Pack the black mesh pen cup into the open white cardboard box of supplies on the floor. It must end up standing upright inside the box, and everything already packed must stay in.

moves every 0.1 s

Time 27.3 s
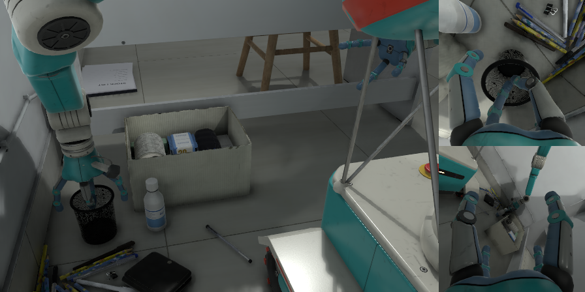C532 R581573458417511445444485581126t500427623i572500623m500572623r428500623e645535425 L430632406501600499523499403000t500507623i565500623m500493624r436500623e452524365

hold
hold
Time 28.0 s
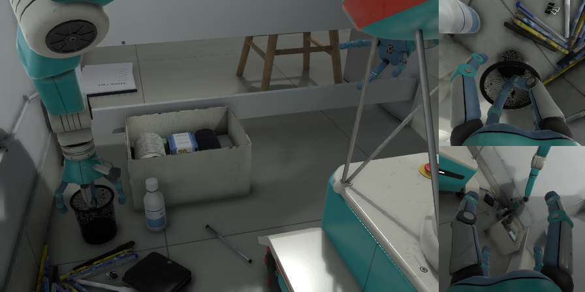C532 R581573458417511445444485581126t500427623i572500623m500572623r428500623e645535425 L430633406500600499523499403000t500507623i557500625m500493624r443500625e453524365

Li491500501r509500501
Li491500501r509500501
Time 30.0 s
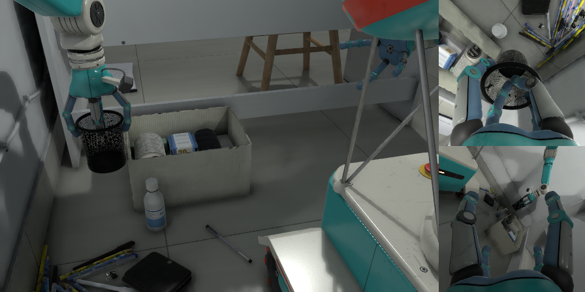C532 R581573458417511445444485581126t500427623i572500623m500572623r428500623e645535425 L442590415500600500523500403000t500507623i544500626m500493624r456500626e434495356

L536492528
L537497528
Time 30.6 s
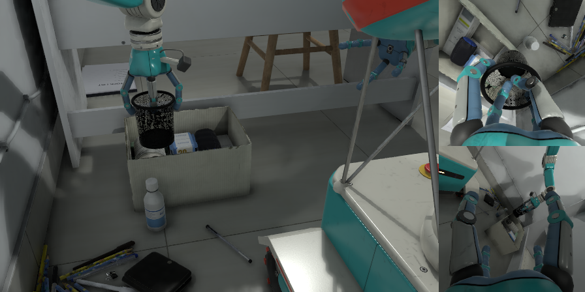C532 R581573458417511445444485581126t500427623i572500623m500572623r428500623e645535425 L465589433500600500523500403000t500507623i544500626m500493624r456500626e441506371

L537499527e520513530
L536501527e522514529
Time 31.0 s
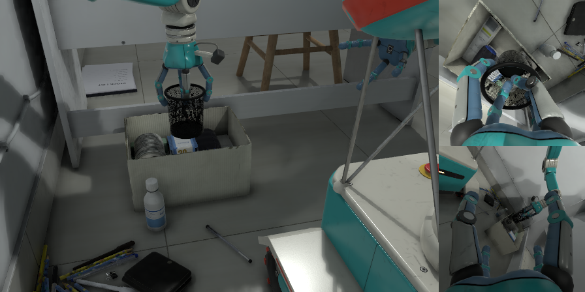C532 R581573458417511445444485581126t500427623i572500623m500572623r428500623e645535425 L480590444500600500523500403000t500507623i544500626m500493624r456500626e451512384

L515513508
L506508503
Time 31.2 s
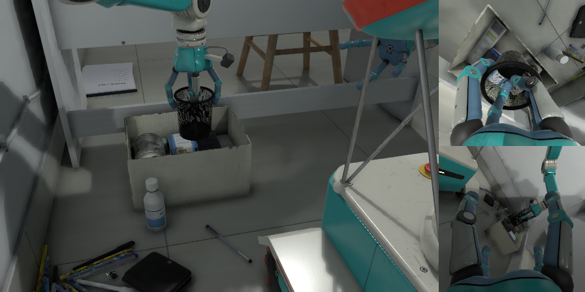C532 R581573458417511445444485581126t500427623i572500623m500572623r428500623e645535425 L484594446500600500523500403000t500507623i544500626m500493624r456500626e454514386

hold
hold
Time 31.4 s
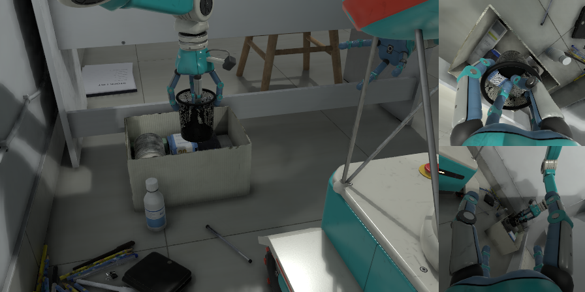C532 R581573458417511445444485581126t500427623i572500623m500572623r428500623e645535425 L484595447500600500523500403000t500507623i544500626m500493624r456500626e455515386

hold
L499511498
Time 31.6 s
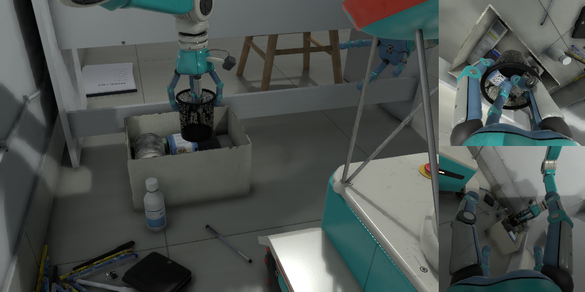C532 R581573458417511445444485581126t500427623i572500623m500572623r428500623e645535425 L484594447500600500523500403000t500507623i544500626m500493624r456500626e455515386

L498524497
L499533497
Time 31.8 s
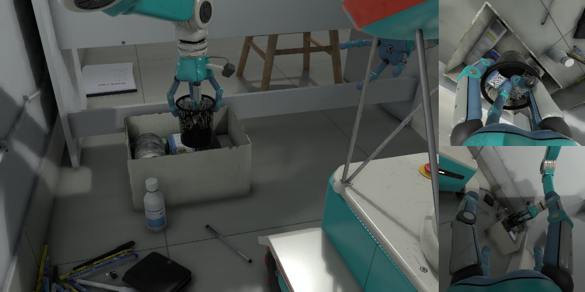C532 R581573458417511445444485581126t500427623i572500623m500572623r428500623e645535425 L484600446500600500523500403000t500507623i544500626m500493624r456500626e456517386

L499535499
L500537499
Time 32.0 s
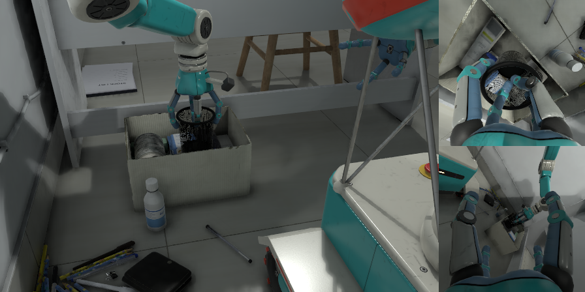C532 R581573458417511445444485581126t500427623i572500623m500572623r428500623e645535425 L484608446500600500523500403000t500507623i544500626m500493624r456500626e460520387

L500537500
L500537500
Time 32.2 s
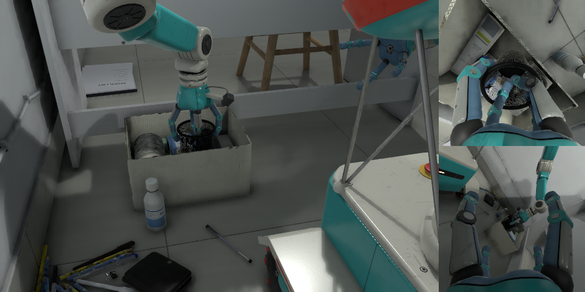C532 R581573458417511445444485581126t500427623i572500623m500572623r428500623e645535425 L484616446500600500523500403000t500507623i544500626m500493624r456500626e465524388

L500535500501500500500
L501528500
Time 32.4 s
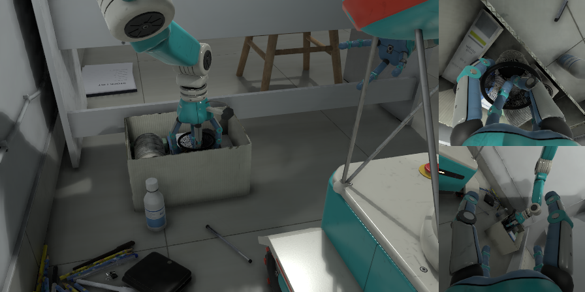C532 R581573458417511445444485581126t500427623i572500623m500572623r428500623e645535425 L484624446500600500523500403000t500507623i544500626m500493624r456500626e471527389

L501519501
L500514501
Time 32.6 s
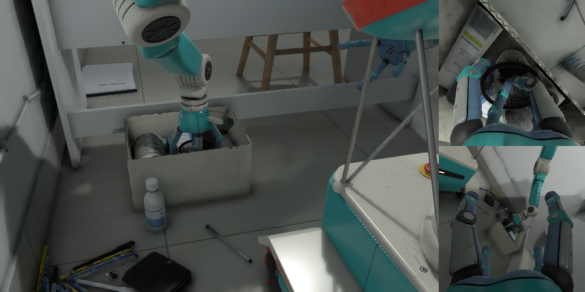C532 R581573458417511445444485581126t500427623i572500623m500572623r428500623e645535425 L484629446500600500523500403000t500507623i544500626m500493624r456500626e475529391

L500511500
L500506500
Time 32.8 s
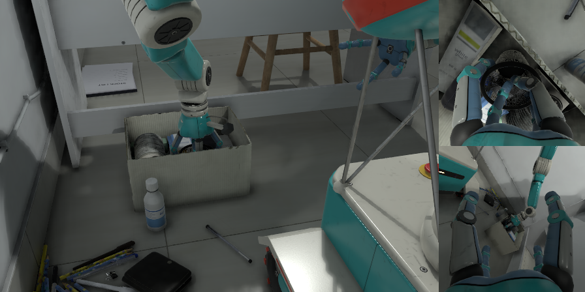C532 R581573458417511445444485581126t500427623i572500623m500572623r428500623e645535425 L484632446500600500523500403000t500507623i544500626m500493624r456500626e479530392

hold
hold
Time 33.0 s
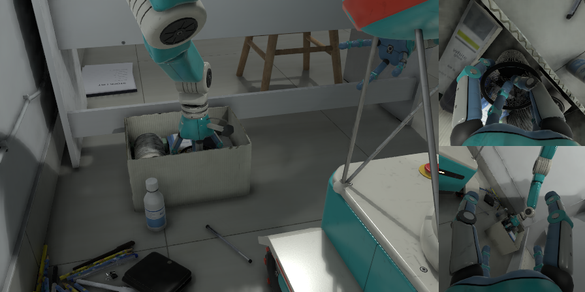C532 R581573458417511445444485581126t500427623i572500623m500572623r428500623e645535425 L484633446500600500523500403000t500507623i544500626m500493624r456500625e480530392

hold
Li509500500r491500500
hold
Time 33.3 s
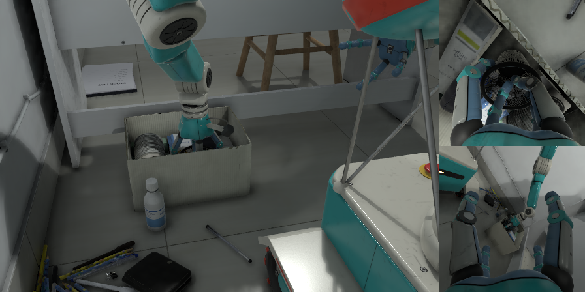C532 R581573458417511445444485581126t500427623i572500623m500572623r428500623e645535425 L484633446500600500523500403000t500507623i545500626m500493624r455500626e480530392

hold
Li509500499r491500499
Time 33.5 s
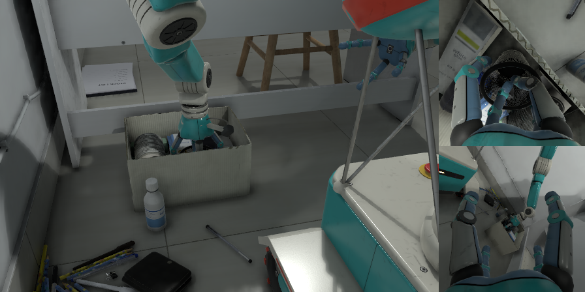C532 R581573458417511445444485581126t500427623i572500623m500572623r428500623e645535425 L484633446500600500523500403000t500507623i552500626m500493624r449500626e480530392

hold
Li505500499r495500499
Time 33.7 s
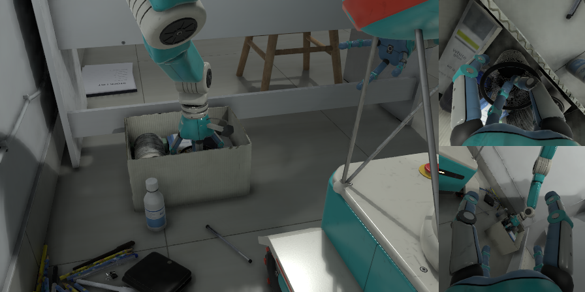C532 R581573458417511445444485581126t500427623i572500623m500572623r428500623e645535425 L484633446500600500523500403000t500507623i556500625m500493624r445500625e480530392

Li504500498r496500498
hold
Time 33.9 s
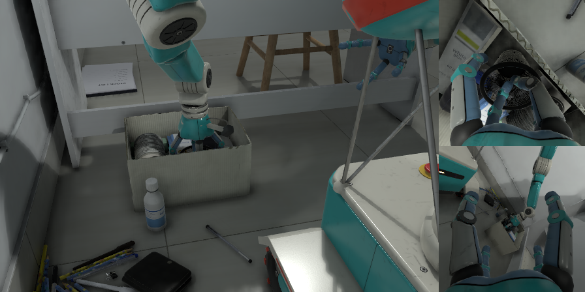C532 R581573458417511445444485581126t500427623i572500623m500572623r428500623e645535425 L484633446500600500523500403000t500507623i558500625m500493624r443500625e480530392

hold
hold
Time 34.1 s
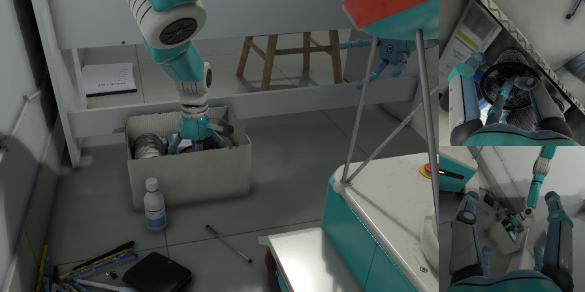C532 R581573458417511445444485581126t500427623i572500623m500572623r428500623e645535425 L484633446500600500523500403000t500507623i559500624m500493624r441500623e480530392

L500487500
L500475500e473490493
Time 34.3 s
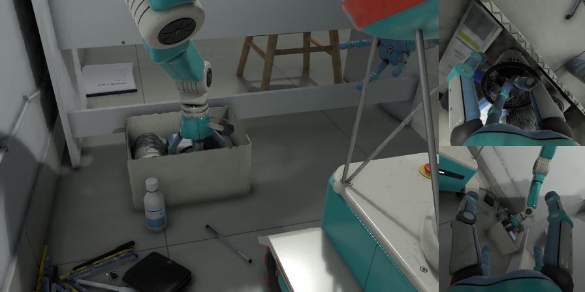C532 R581573458417511445444485581126t500427623i572500623m500572623r428500623e645535425 L484631446500600500523500403000t500507623i560500623m500493624r441500623e478530391

L499462499
L500454499
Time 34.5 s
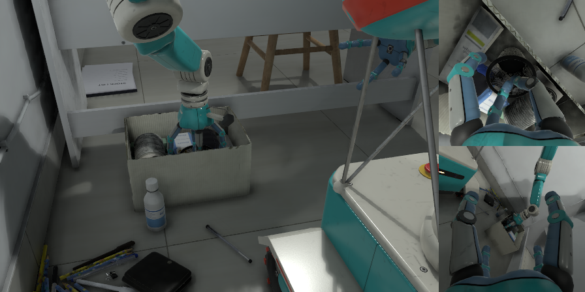C532 R581573458417511445444485581126t500427623i572500623m500572623r428500623e645535425 L484623446500600501523501403000t500507623i560500623m500493624r441500623e470526389

L499449498502500501500
L500450499505500501500
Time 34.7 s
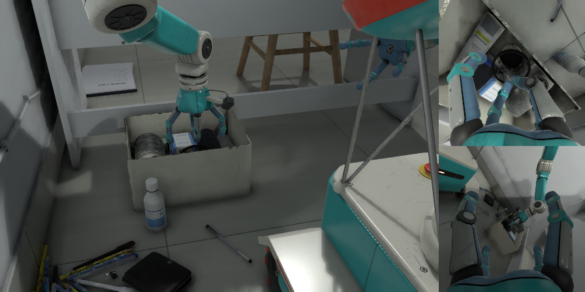C532 R581573458417511445444485581126t500427623i572500623m500572623r428500623e645535425 L484613446499600502523502403000t500507623i560500623m500493624r441500623e462522387

L500462499509500502500
L500475498514500503500
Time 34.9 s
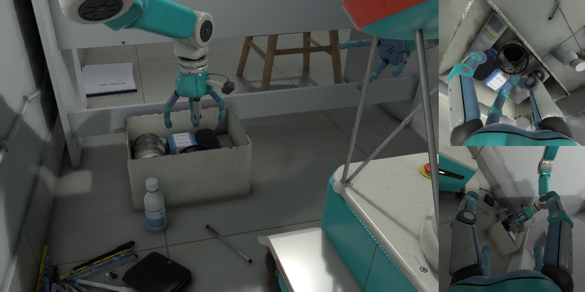C532 R581573458417511445444485581126t500427623i572500623m500572623r428500623e645535425 L483604446498600508523509403000t500507623i560500623m500493624r441500623e456519383

L501483498517500504500
L501487499517500504500
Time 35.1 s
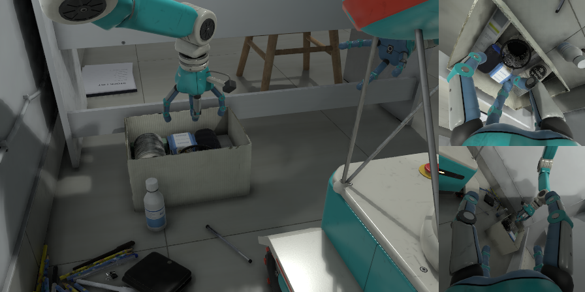C532 R581573458417511445444485581126t500427623i572500623m500572623r428500623e645535425 L483601446495598521522521405000t500507623i560500623m500493624r441500623e453518378

L501489499517500504500
L500488499517499504500e493502480
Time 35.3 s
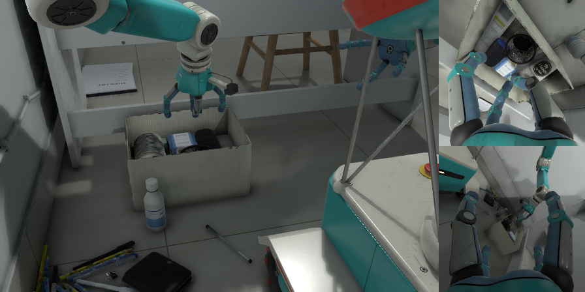C532 R581573458417511445444485581126t500427623i572500623m500572623r428500623e645535425 L484599446492594532521533408000t500507623i560500623m500493624r441500623e451519374

L500488499517499504500e495503480
L500488498517500504500e497505479
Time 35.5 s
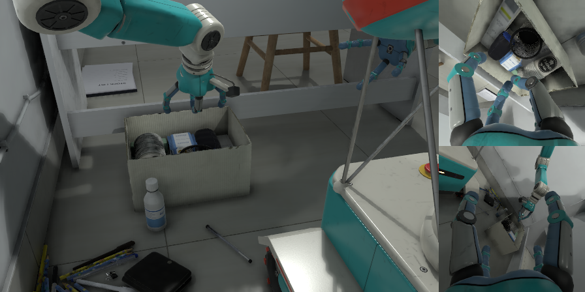C532 R581573458417511445444485581126t500427623i572500623m500572623r428500623e645535425 L484596446489589544521545413000t500507623i560500623m500493624r441500623e450519370

L500489498517500504500e499508478
L500489499516500504500e502509480
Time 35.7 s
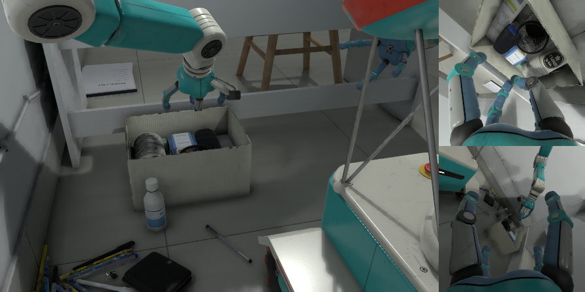C532 R581573458417511445444485581126t500427623i572500623m500572623r428500623e645535425 L484594446486583554519556419000t500507623i560500623m500493624r441500623e449521365

L500491499512500503500e503507484
L500493500509500502500e502505489
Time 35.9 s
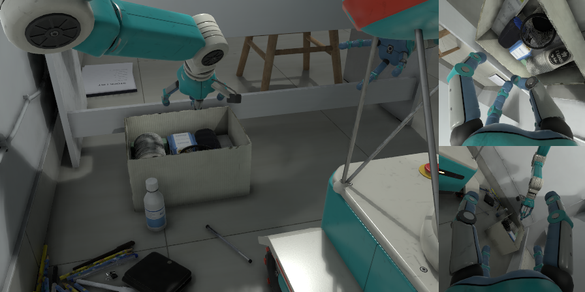C532 R581573458417511445444485581126t500427623i572500623m500572623r428500623e645535425 L484592446485577562518564425000t500507623i560500623m500493624r441500623e450522361

hold
L500498500502500501500
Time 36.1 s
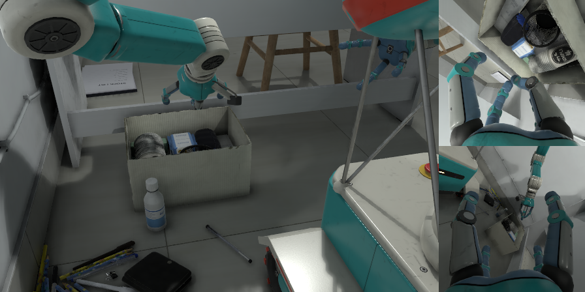C532 R581573458417511445444485581126t500427623i572500623m500572623r428500623e645535425 L484591446484575565517567427000t500507623i560500623m500493624r441500623e450523360

hold
hold
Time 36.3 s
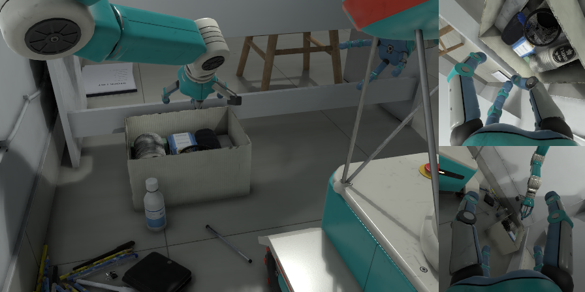C532 R581573458417511445444485581126t500427623i572500623m500572623r428500623e645535425 L484591446484574565517567428000t500507623i560500623m500493624r441500623e450523360

hold
hold
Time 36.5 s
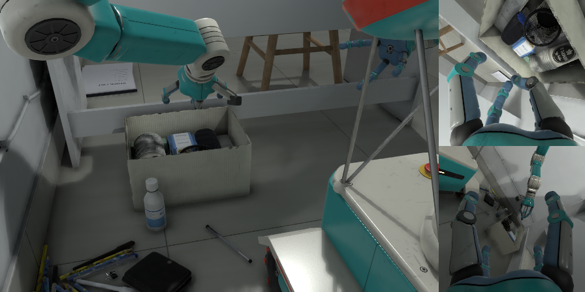C532 R581573458417511445444485581126t500427623i572500623m500572623r428500623e645535425 L484591446484574565517567428000t500507623i560500623m500493624r441500623e450523360

hold
hold
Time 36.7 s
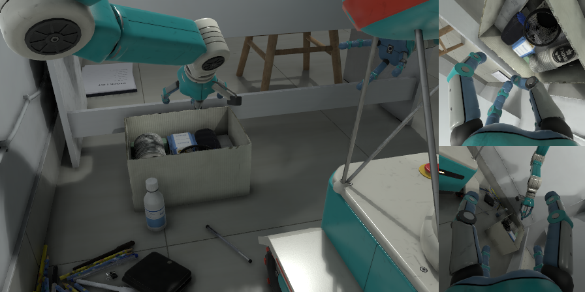C532 R581573458417511445444485581126t500427623i572500623m500572623r428500623e645535425 L484591446484574565517567428000t500507623i560500623m500493624r441500623e450523360

hold
hold
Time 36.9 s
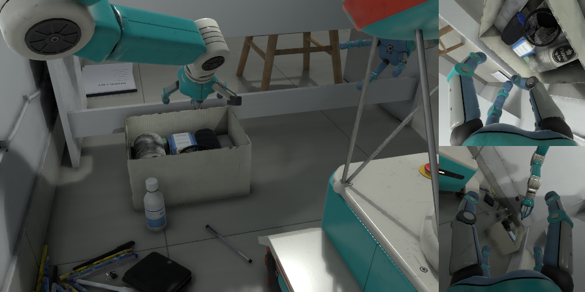C532 R581573458417511445444485581126t500427623i572500623m500572623r428500623e645535425 L484591446484574565517567428000t500507623i560500623m500493624r441500623e450523360

done
